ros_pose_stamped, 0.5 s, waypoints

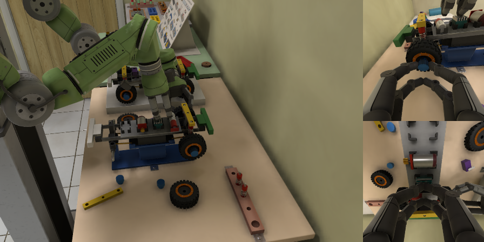R 351 -68 164, 17 0 -98, 0 100 0, 0, tips 19 -3 144, 18 5 144, -18 5 146, -18 -4 146. L 428 49 78, 9 -90 -43, -99 -3 -16, 17, tips 19 16 146, 18 -17 146, -18 -6 143, -18 6 143. Base. Camera 281 -809 670, 14 80 -58, 99 -17 0
right_pose: {position: {x: 0.3508, y: -0.0682, z: 0.1639}, orientation: {x: 0.000, y: 0.996, z: 0.000, w: 0.087}}
right_gripper: {position: 0.0000}
right_thumb: {thumb_x: 0.0188, thumb_y: -0.0033, thumb_z: 0.1441}
right_index: {index_x: 0.0184, index_y: 0.0054, index_z: 0.1444}
right_middle: {middle_x: -0.0184, middle_y: 0.0047, middle_z: 0.1457}
right_ring: {ring_x: -0.0184, ring_y: -0.0043, ring_z: 0.1457}
left_pose: {position: {x: 0.4275, y: 0.0491, z: 0.0780}, orientation: {x: 0.576, y: -0.618, z: 0.428, w: 0.322}}
left_gripper: {position: 0.0166}
left_thumb: {thumb_x: 0.0195, thumb_y: 0.0156, thumb_z: 0.1459}
left_index: {index_x: 0.0184, index_y: -0.0170, index_z: 0.1460}
left_middle: {middle_x: -0.0184, middle_y: -0.0057, middle_z: 0.1428}
left_ring: {ring_x: -0.0184, ring_y: 0.0055, ring_z: 0.1429}
base: {forward: 0.0000, left: 0.0000, turn_left: 0.000}

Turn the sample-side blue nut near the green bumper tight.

right_pose: {position: {x: 0.3489, y: -0.0695, z: 0.1549}, orientation: {x: 0.001, y: 0.996, z: 0.002, w: 0.090}}
right_gripper: {position: 0.0007}
right_thumb: {thumb_x: 0.0187, thumb_y: 0.0246, thumb_z: 0.1251}
right_index: {index_x: 0.0184, index_y: -0.0353, index_z: 0.1132}
right_middle: {middle_x: -0.0184, middle_y: -0.0372, middle_z: 0.1127}
right_ring: {ring_x: -0.0184, ring_y: 0.0376, ring_z: 0.1114}
left_pose: {position: {x: 0.4219, y: 0.0489, z: 0.0777}, orientation: {x: 0.673, y: -0.514, z: 0.326, w: 0.421}}
left_gripper: {position: 0.0028}
left_thumb: {thumb_x: 0.0182, thumb_y: 0.0005, thumb_z: 0.1392}
left_index: {index_x: 0.0184, index_y: 0.0062, index_z: 0.1348}
left_middle: {middle_x: -0.0184, middle_y: 0.0103, middle_z: 0.1345}
left_ring: {ring_x: -0.0184, ring_y: -0.0105, ring_z: 0.1346}
base: {forward: 0.0001, left: 0.0000, turn_left: 0.000}
